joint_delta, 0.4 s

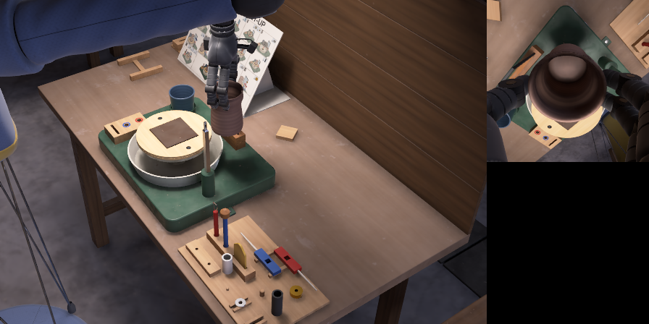R joints 107 34 -116 113 -70 6 -54, 703 -156 1069, 1 -1 -100, -75 -66 0, 81, tips 0 -55 177, 15 49 178, -15 49 178. Torso joints 842. Base. Camera -59 -1430 2106, 41 64 -65, 84 -54 0

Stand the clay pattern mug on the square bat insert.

R490447528572497481625485t500522497i500480497m500480497 T501 B500500500
